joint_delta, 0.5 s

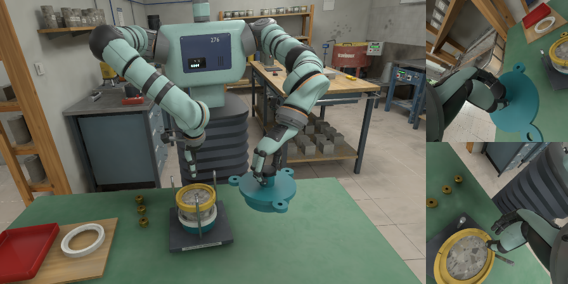R joints 93 33 -115 89 -78 68 38, 408 -109 158, 32 -1 -95, -95 2 -32, 22, tips 13 22 104, 20 57 105, 5 57 105. L joints 75 20 -53 39 107 -70 -17, 633 43 266, 0 0 -100, -51 86 0, 24, tips 13 -20 104, 20 -57 105, 6 -56 105. Torso joints 428. Base. Camera 1092 -128 574, -90 11 -42, 15 99 -7

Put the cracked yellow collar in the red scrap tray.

R496499499498497494502501t500500500i500500500m500500500 L501501498505497501505485t501481495i499510497m499509497 B500500500
